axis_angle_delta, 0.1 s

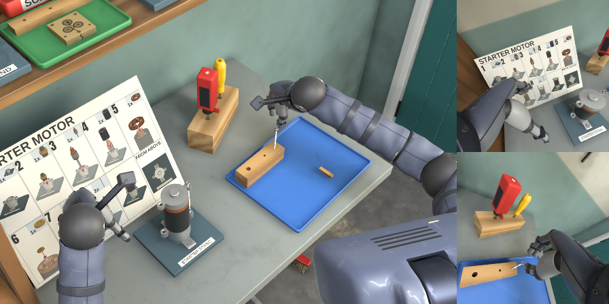R 709 -289 156, 10 -3 -99, 96 -28 10, 20, tips 15 29 125, 23 65 125, 7 65 125, -10 40 66, -22 40 59. L 595 182 207, 9 -38 -92, -97 -24 0, 96, tips 15 12 123, 21 -106 124, 4 -106 125, -13 -107 122, -28 -104 102. Base. Camera -82 304 1145, 57 -33 -75, -49 -87 1

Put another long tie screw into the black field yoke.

right position: -0.1 0.1 -1.8; rotation: 0.01 0.15 0.99 0.4; gripper: 2.1; index: 0.0 0.0 0.0; middle: 0.0 0.0 0.0; ring: 0.0 0.0 0.0; little: 0.0 0.0 -0.1
left position: 0.0 0.0 0.0
